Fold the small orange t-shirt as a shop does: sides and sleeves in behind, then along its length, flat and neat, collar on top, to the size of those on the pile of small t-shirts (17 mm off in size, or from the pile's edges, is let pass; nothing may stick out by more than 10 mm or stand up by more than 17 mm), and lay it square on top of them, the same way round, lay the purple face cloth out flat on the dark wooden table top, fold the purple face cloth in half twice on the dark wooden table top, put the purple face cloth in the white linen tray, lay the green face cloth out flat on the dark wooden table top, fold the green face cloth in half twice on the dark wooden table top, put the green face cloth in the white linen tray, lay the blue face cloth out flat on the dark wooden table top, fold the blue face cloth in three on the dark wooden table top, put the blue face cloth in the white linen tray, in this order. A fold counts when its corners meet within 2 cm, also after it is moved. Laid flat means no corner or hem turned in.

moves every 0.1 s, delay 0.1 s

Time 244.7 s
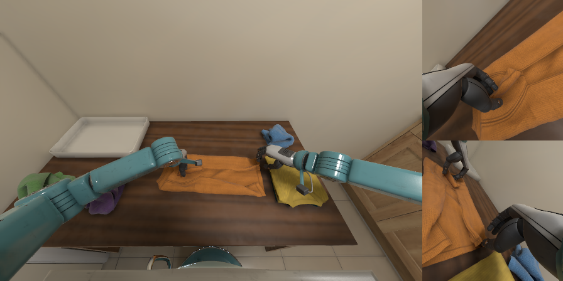C548 R553618325482596521435472571021t515529624i521565625m504565625e629552255 L473630322502598478508478403021t515471624i521435626m504435625e407586277 E500549

R500497500495487495500 L504500491499506500500
R499498500495488496500e495485516 L504501491499505500500
R499498500496491497500 L503500493499503500500
R499499500498494498500 L502500495
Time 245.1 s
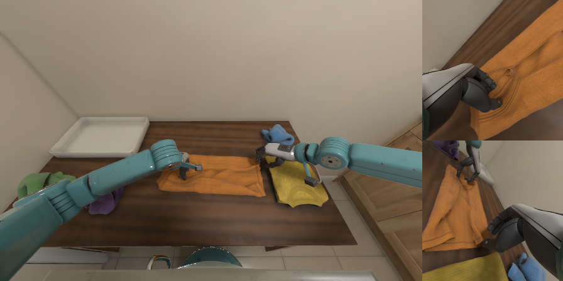C548 R553617325485598512422481560021t515529624i521565625m504565625e627546261 L474630318500597476500476403021t515471624i521435626m504435625e407586277 E500549

hold
hold
L500500501500501500500
hold
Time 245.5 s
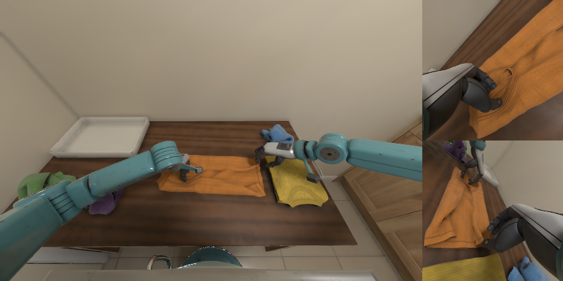C548 R552617325486599510420483557021t515529624i521565625m504565625e627546262 L474630318500597476500476403021t515471624i521435626m504435625e407586277 E500549

hold
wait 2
L501500496500502500500
L503500492501505500500
L504500487502509500500
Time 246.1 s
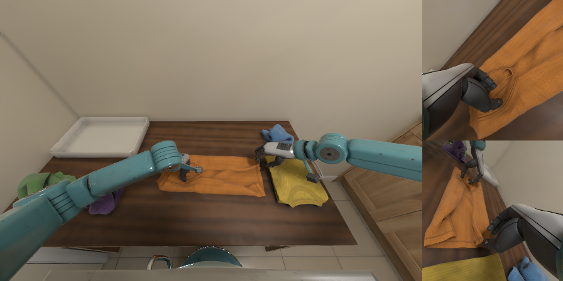C548 R552617325486599510420483557021t515529624i521565625m504565625e627546261 L475630317499597476497476403021t515471624i521435626m504435625e406586276 E500549

L505500484502512500500
L506500481502513499500e492497497
L506500481502514499500
L505500481502514499500
